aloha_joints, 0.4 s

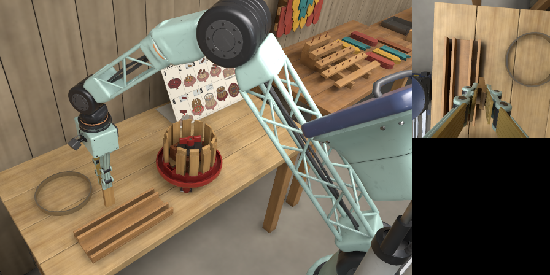R joints -25 36 95 0 49 -61, 755 340 178, 0 0 -100, 100 -7 0, 15. Torso joints 23. Base. Camera -66 687 1096, 55 -53 -64, -66 -75 6
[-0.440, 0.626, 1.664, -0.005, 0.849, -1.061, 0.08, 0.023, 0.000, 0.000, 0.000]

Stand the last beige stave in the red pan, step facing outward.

[-0.440, 0.622, 1.655, -0.004, 0.868, -1.061, 0.00, 0.023, 0.000, 0.000, 0.000]
